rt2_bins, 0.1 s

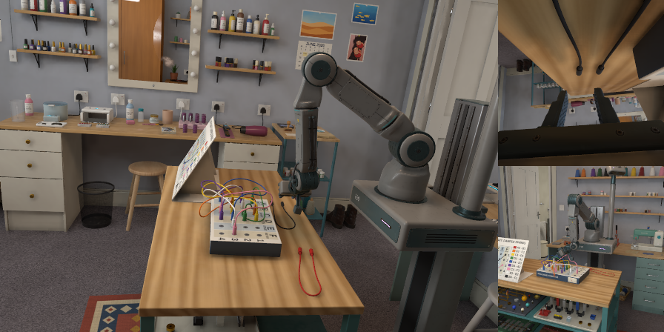R 354 -249 867, 0 -82 -57, 100 -1 1, 38. Base. Camera 774 1093 1393, -18 -94 -29, -98 16 9

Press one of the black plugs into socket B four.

0 128 128 128 128 128 128 167 128 128 128
